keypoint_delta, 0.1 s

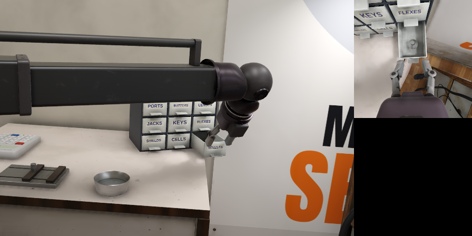R 113 257 818, -21 81 55, 94 1 34, 38. Camera 305, 1 25 97, 100 -6 0

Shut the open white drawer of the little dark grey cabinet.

R500526500
